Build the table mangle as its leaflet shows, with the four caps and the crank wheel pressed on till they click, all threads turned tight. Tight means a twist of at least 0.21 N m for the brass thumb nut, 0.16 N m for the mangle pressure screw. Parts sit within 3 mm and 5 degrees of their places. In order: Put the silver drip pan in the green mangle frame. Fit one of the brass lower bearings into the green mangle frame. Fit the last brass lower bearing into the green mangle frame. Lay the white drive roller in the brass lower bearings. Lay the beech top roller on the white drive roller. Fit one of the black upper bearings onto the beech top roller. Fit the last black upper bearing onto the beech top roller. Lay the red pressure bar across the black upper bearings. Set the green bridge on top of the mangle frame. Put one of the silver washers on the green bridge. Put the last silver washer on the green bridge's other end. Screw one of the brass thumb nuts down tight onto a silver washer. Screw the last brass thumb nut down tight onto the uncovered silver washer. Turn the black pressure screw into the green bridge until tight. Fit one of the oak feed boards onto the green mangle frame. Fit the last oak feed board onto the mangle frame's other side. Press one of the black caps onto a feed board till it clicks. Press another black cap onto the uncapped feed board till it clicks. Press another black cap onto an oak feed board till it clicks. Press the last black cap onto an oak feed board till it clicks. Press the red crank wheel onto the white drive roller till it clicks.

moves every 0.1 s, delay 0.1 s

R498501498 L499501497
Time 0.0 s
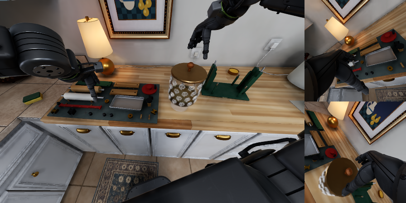C549 R543544353500600500469500595080t513490603i518589604m503590605r489590602l476588586e601511280 L448565323500600500530500405080t513510603i518411604m503410605r489410602l476412586e391509249 E483548

R498497499 L497498499
R498492499e511508500 L497493499e518485515
R498485499e512500500 L498486499e518477516
R499476498e512493499 L498478498e518469516
R499469498e511488499 L498471498e518465514
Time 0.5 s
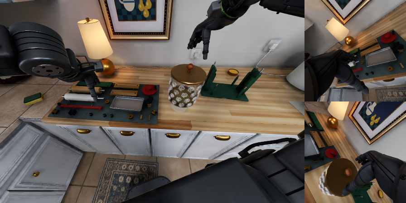C549 R543543353500600500469500595080t513490603i518589604m503590605r489590602l476588586e601512280 L448565323500600500530500405080t513510603i518411604m503410605r489410602l476412586e391509249 E483548

R499468498e510487499 L498469498e518464514
R498470499e510488500 L498470498e518465515
R498472499e511489500 L497473499e518465516
R498472499e511488500 L497473499e518465516
R498472499e512488500 L497474499e518464516
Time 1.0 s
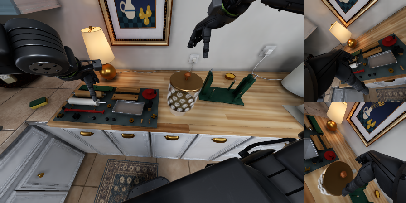C549 R543542353500600500469500595080t513490603i518589604m503590605r489590602l476588586e600512280 L448564322500600500530500405080t513510603i518411604m503410605r489410602l476412586e391509249 E483548

R499472499e512488500 L498473499e519463516
R499472499e512488500 L498473498e519463516
R499471499e512488499 L498472498e519463516
R498471499e512488500 L498473498e519464516
R498475499e512490500 L497476499e519465517
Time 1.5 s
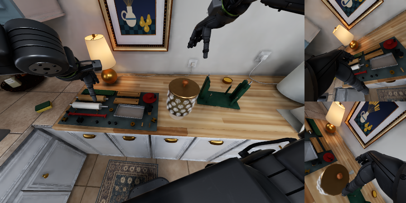C549 R543542353500600500469500595080t513490603i518589604m503590605r489590602l476588586e600512280 L447564322500600500530500405080t513510603i518411604m503410605r489410602l476412586e390510249 E483548

R498482499e514495500 L497483499e519469519
R498490499 Le519477519
hold
hold
hold
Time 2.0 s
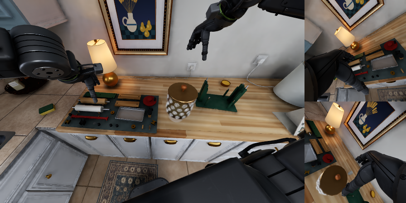C549 R543544353500600500469500595080t513490603i518589604m503590605r489590602l476588586e600511280 L447566322500600500530500405080t513510603i518411604m503410605r489410602l476412586e390509249 E483548

E497499
R498498498 E479496
E449491
E417486
E397482
E395482
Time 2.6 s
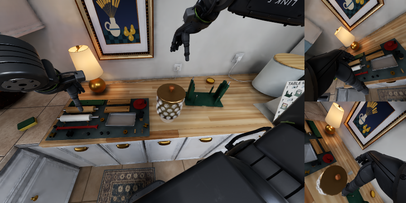C547 R521544357500600500453500588080t513490603i518589604m503590605r489590602l476588586e590511296 L432566311500600500547500412080t513510603i518411604m503410605r489410602l476412586e389509229 E473546

E412485
R499499498 E444490
hold
hold
hold
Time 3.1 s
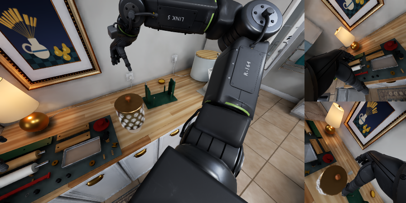C543 R468546353500600500421500561080t513490603i518589604m503590605r489590602l476588586e556513326 L406567274500600500579500439080t513510603i518411604m503410605r489410602l476412586e400511182 E449542

hold
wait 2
E502501
E517504
E545509
E579515
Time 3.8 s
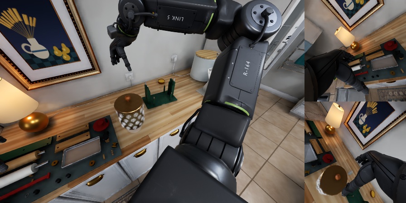C543 R471545354500600500422500563080t513490603i518589604m503590605r489590602l476588586e559513324 L407567277500600500577500436080t513510603i518411604m503410605r489410602l476412586e399510184 E450542

E609521
E627524
E631525
E619523
E593518
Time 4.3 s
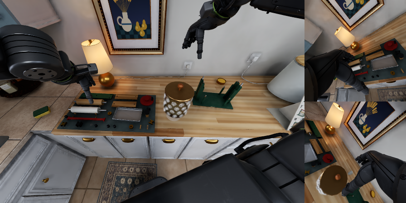C550 R547544351500600500472500596080t513490603i518589604m503590605r489590602l476588586e602511277 L450565324500600500527500404080t513510603i518411604m503410605r489410602l476412586e391509253 E485549

E558511
hold
hold
hold
hold
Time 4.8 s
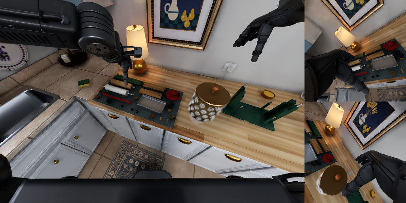C552 R576543336500600500499500600080t513490603i518589604m503590605r489590602l476588586e610510250 L476565335500600500501500400080t513510603i518411604m503410605r489410602l476412586e400508282 E500552

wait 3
R497499499500501502500
R494499497500502507500e513518492
R489500496501505515500e514520488
R483499494501508524500e516523484
R477496492500511535500e518526480
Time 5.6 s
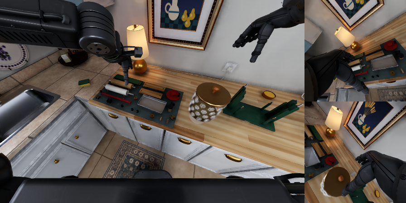C552 R574543335489599500502500600080t513490603i518589604m503590605r489590602l476588586e610510248 L477565335500600500501500400080t513510603i518411604m503410605r489410602l476412586e400508282 E500552

R473490491498515546500e520529477
R470481491496519558500e521534474
R471471494494523569500e522539474
R476460497490525579500e522543474
R486450502484527588500e522548478
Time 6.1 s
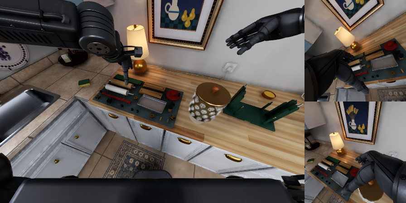C552 R561535332423564507522516596080t513490603i518589604m503590605r489590602l476588586e614515240 L476565335500600500501500400080t513510603i518411604m503410605r489410602l476412586e400508282 E500552

R501446508478527596500e521552483
R518449515471526602500
R535462522464524607500
R544483529457520611500
R545511534452516611500
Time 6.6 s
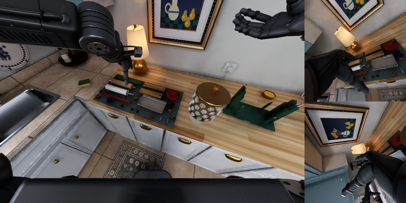C552 R567512337428444542489569572080t513490603i518589604m503590605r489590602l476588586e620530233 L476564336500600500501500400080t513510603i518411604m503410605r489410602l476412586e400508283 E500552

R536543534445514609500
R519572530439512603500e506539512
R497589524435511598500e504528516
R475596513434511592500e502518520
R459596499433513583500e499509519
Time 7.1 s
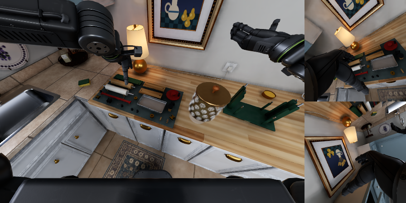C552 R582536351529480594409525533080t513490603i518589604m503590605r489590602l476588586e624549241 L476564336500600500501500400080t513510603i518411604m503410605r489410602l476412586e400508282 E500552

R449591484432515572500e498505519 L497500499
R445579471434516560500e498496516 Le524489510
R449562464439518548500e497491513
R454548461444520538500e497487509
R461537461449520529500e498487506
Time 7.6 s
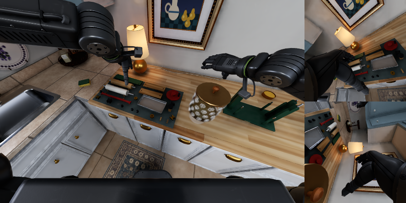C552 R564572343517582555421478557080t513490603i518589604m503590605r489590602l476588586e623552254 L476565335500600500501500400080t513510603i518411604m503410605r489410602l476412586e400508282 E500552

R471526466459517519500e499490501
R479517472468514513500e500492496
R485511479476511508500e502497493
R491506486485507504500
hold
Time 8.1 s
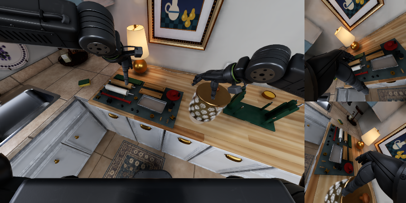C552 R554582329500600504440497580080t513490603i518589604m503590605r489590602l476588586e620545261 L477564335500600500501500400080t513510603i518411604m503410605r489410602l476412586e400507282 E500552

R496501497
hold
hold
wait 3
R496501498
R495501498
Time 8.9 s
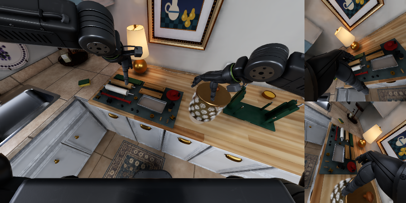C552 R554582328500600500442500581080t513490603i518589604m503590605r489590602l476588586e620544262 L477564335500600500501500400080t513510603i518411604m503410605r489410602l476412586e400507282 E500552

hold
hold
hold
R495507504500504500500 L490510506501496498500
R492514510501507500500 L483521514503491496500
R489523517502512500500 L474533522504485495500
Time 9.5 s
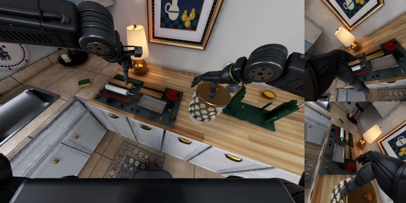C552 R553583328500600500442500582080t513490603i518589604m503590605r489590602l476588586e619544263 L476565336501600500502500400080t513510603i518411604m503410605r489410602l476412586e400508282 E500552

R487528522503515500500 L468542528505482494500
R486533524504517500500 L465546531506480493500
R486534525505518500500 L465548532506479492500e514518526
R486535524505519499500 L465548532507478492500e515520526
R486535524505519499500 L465549531507478492500e516522527
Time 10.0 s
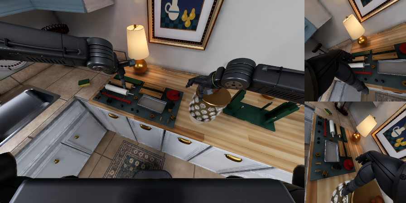C552 R549594337500600504461496592080t513490603i518589604m503590605r489590602l476588586e616545272 L465581347509599508527505404080t513510603i518411604m503410605r489410602l476412586e396517286 E500552

R485535525505519500500 L464549531507478493500e516525527
R485535526505519500500 L464549532506479493500e513533527
R486536526504519500500 L464550532506478492500e511541526
R486536526504518500500 L465550532506478492500e514539525
R486536526505518500500 L465550531507478492500e517538524
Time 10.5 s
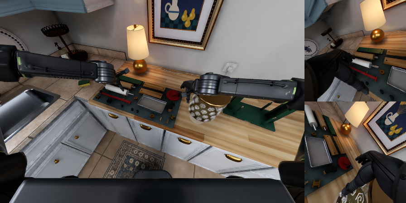C552 R544608348502599510487490599080t513490603i518589604m503590605r489590602l476588586e607550287 L451602361515597520556508417080t513510603i518411604m503410605r489410602l476412586e395531293 E500552

R486535525505519499500 L466549531507478493500e515543521
R486535525505519499500 L466549531507478493500e519543521
R486535526505519500500 L466550531507478492500e521544520
R486535526505519500500e490517508 L466550531507479492500e523546518
R487534526505518500500e476524513 L466549531506479492500e526546517
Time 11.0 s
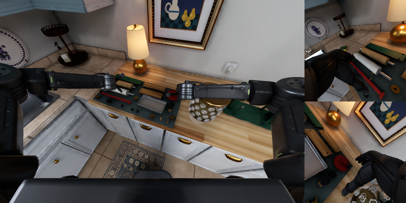C552 R539623359506599515514485598080t513490603i518589604m503590605r489590602l476588586e593558299 L437622375517593533579507439080t513510603i518411604m503410605r489410602l476412586e396549298 E500552

R487532524505518499500 L467548530506479493500e531544517
R488529522504516499500 L470545528506480493500e536539518
R490524517503513499500 L475538523506483494500
R493518512503510500500 L481529517505487496500
R496511507 L488517510503492497500
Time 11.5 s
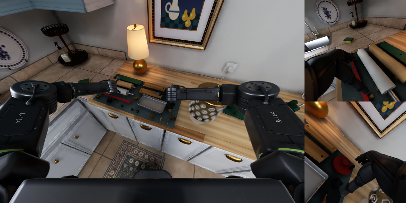C552 R534635369510598518537480591080t513490603i518589604m503590605r489590602l476588586e579568306 L425641387516588545594501465080t513510603i518411604m503410605r489410602l476412586e404566301 E500552

hold
R498502500
hold
hold
hold
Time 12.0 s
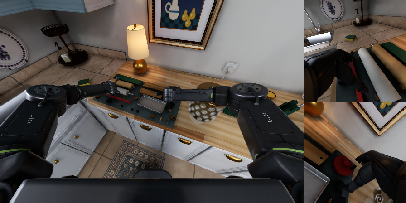C552 R534638371511597520541478588080t513490603i518589604m503590605r489590602l476588586e575571307 L422645390515587548596500471080t513510603i518411604m503410605r489410602l476412586e407570303 E500552

hold
hold
R500501500 L498502499
hold
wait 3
Rr500499500
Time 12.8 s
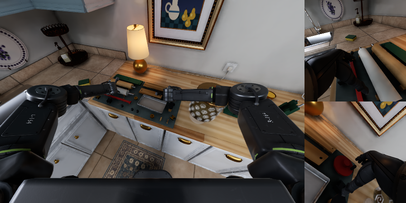C552 R534638371511598519541478588080t513490603i518589604m503590605r489590602l476588586e576571307 L422645390515586548596500471080t513510603i518411604m503410605r489410602l476412586e407570302 E500552

Ri501500500m501500500r500483501l501493503
Ri502500500r501456489l503469505
Rm502500500r502447464l506449489
Rr502463455l505454465
Rr501487465l504476460
Rl501496475
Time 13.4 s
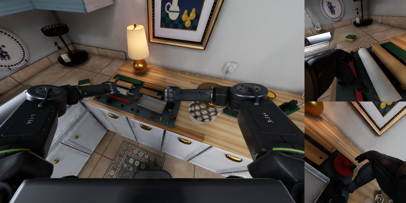C552 R534638371511597519541478588080t513490603i520589604m505590605r491535571l482537576e576571307 L422645390515586548596500471080t513510603i518411604m503410605r489410602l476412586e407570302 E500552

Rr500500496
Rr500500499l500501498
Rr500500499 Lr500501500
Rl500500499 Li501500500m501500500r500517501l501507503
Li502500500r501544489l503531505
Lm502500500r502553464l506551489
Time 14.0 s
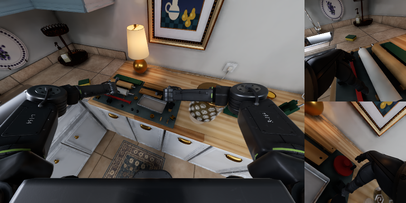C552 R534638371511597519541478588080t513489603i520589604m505590605r491534556l482533551e576571307 L422645390515586548596500471080t513510603i518411604m504410605r489414603l477414587e407570302 E500552

Lr502537457l505546465
Ll504524460
Ll501504475
Ll500499492
Lr500500496l500499498
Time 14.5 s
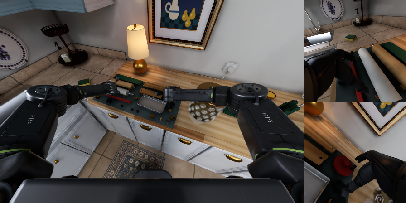C552 R534638371511597519541478588080t513489603i520589604m505590605r491534555l482533550e576571307 L422645390515586548596500471080t513511603i520411604m505410605r492467560l482468553e407570302 E500552

B499507498
Lr500500498l500500499 B496519495
Lr500500499 B493532492
B491543490
B490553490
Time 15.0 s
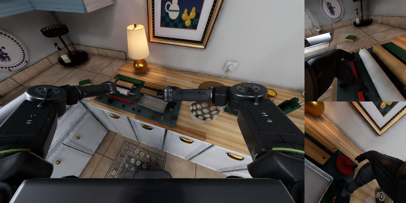C552 R532639371510598519541478588080t513489603i520589604m505590605r491534555l482533550e573571306 L420645390514587548596500471080t513511603i520411604m505410605r492467556l482467550e404570301 E500552

B489561491
B489561488
B490558485
B491552485
B492545487
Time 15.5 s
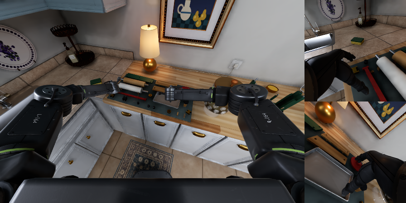C552 R538639375511597519541478588080t513489603i520589604m505590605r491534555l482533550e582572310 L426646394515586548596499471080t513511603i520411604m505410605r492467556l482467550e416572307 E500552

B493535491
L506493492501500501500 B494523494
R507498494 L506495494 B497509498
hold
hold
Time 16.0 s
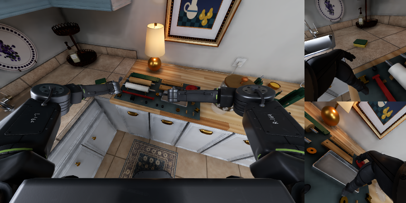C552 R542638372511597520541477588080t513489603i520589604m505590605r491534555l482533550e589572307 L430645391515586548596500471080t513511603i520411604m505410605r492467556l482467550e419571305 E500552

hold
hold
hold
hold
hold
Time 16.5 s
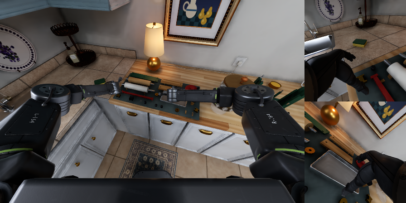C552 R541639371511597519541478588080t513489603i520589604m505590605r491534555l482533550e587571305 L428646390514587548596500471080t513511603i520411604m505410605r492467556l482467550e417571303 E500552

hold
hold
hold
hold
hold
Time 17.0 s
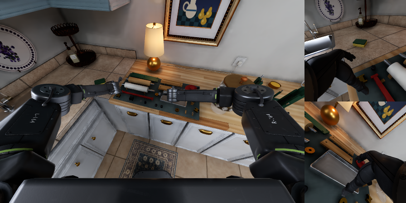C552 R541639371511598519541478588080t513489603i520589604m505590605r491534555l482533550e586571305 L428646390514587548596500471080t513511603i520411604m505410605r492467556l482467550e417571303 E500552

R500514498t500502501i500495501m500498500 L501507498t500498501i500505501m500502500
R500528498t500507501i500489501m500492500 L502513499t500493501i500511501m500508500
R500536498t500511501i500486501m500488500 L502517499t500489501i500514501m500512500
R500533498t500512501i500488500m500488500 L502516499t500488501i500512500m500512500
R500522498t500512500i500489500m500488500 L501510499t500488500i500511500m500512500
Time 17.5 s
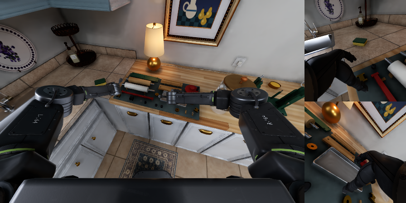C552 R541646371511598519541478588072t513496604i520578606m505582605r491534555l482533550e584576305 L429649391514587548596500471072t513504604i520422606m505418605r492467556l482467550e418573304 E500552

R500511498501500499500t500512500i500489500m500488500 Lt500488500i500509500m500512500
Rt500511500i500489500m500488500 Lt500490500i500504500m500505500
Rt500512500i500488500m500488500 Lt500495500i500503500m500505500
Rt500511500i500495500m500489500 Lt499500500i500501500m500501500
Rt500509500i500495500m500495500 Lt500491499i500506499m500506499r500499498l500500499
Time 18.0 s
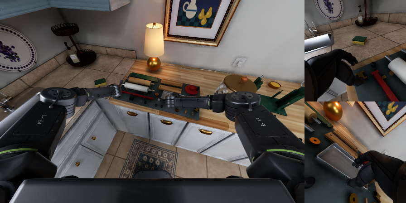C552 R541651371512597520541477588037t513513605i520561606m505564605r491534555l482533550e583579305 L429652391514587548596500471043t513488605i520433606m505431605r492467556l482467550e420575304 E500552

Rt500503500m500496500 Lt500499500i500501500m500502500r500500499l500500499
Rt500502499i500497499m500498499 Lt501491499i500504499m500505499r500500499
R502500499t501510497i500494498m500493498r500500499l501500498 L501500498t500503500i500498500m500499500r500500501l500500501
Rt500501500i501500500m500499500r500500501l501500500 Ll500500501
Ri500502501m500501501r500500501 L501500498
